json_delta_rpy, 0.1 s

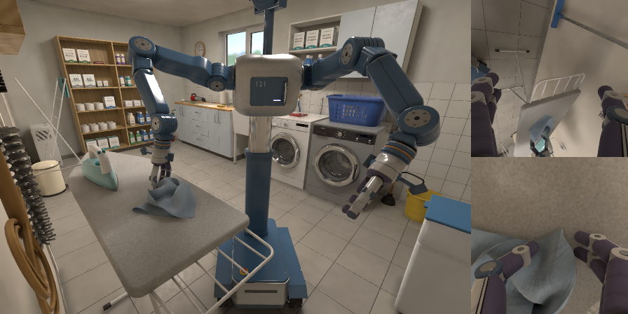R 410 -436 913, 9 -17 -98, -99 13 -11, 46, tips 0 -23 145, 12 40 147, -12 40 146. L 729 128 1011, 20 -57 -79, 75 -43 50, 126, tips 0 75 145, 12 -74 147, -12 -74 147. Camera 1152 -136 1296, -94 -1 -34, -1 100 0

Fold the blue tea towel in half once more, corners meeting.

{"right": {"position": {"x": -1.4, "y": -0.2, "z": 13.2}, "rotation": {"roll": -0.1, "pitch": 0.8, "yaw": 0.1}, "grip": 0.37}}
